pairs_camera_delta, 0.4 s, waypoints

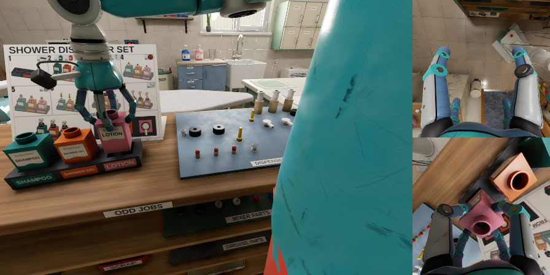R -218 -41 376, -5 84 54, -28 -53 80, 50, tips 0 -31 123, 32 0 123, 0 32 123, -32 0 123. L -456 35 -144, 0 86 51, 53 -44 73, 126, tips 0 73 123, 73 0 123, 0 -73 123, -73 0 123. Base. Head -58 31. Camera 279, 0 -86 -52

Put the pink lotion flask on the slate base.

R: position x=+7 y=+7 z=+2 rotation rx=+2.2 ry=-1.9 rz=+3.3 grip=-15 thumb thumb_x=+0 thumb_y=+17 thumb_z=-6 index index_x=-24 index_y=+0 index_z=-9 middle middle_x=+0 middle_y=-25 middle_z=-9 ring ring_x=+25 ring_y=+0 ring_z=-9 | L: position x=+0 y=+0 z=+0 rotation rx=+0.0 ry=+0.0 rz=+0.1 | base forward=+0 left=+0 turn_left=+0.0
